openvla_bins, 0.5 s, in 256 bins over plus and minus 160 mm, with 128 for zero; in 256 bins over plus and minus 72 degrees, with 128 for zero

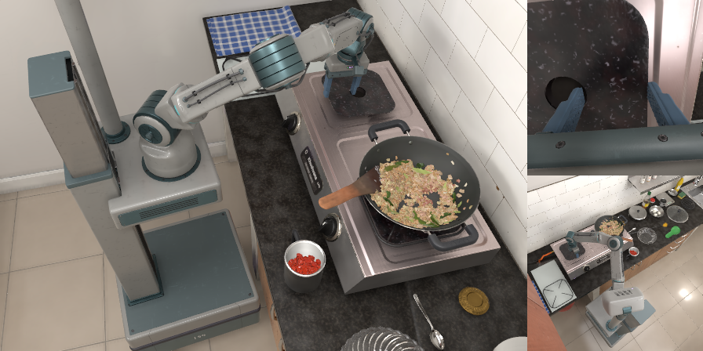R 223 -247 1410, -7 62 78, -97 13 -19, 73. Base. Camera 1100, -1 -61 -79

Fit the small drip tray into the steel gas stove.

128 129 133 127 130 126 162 128 128 128
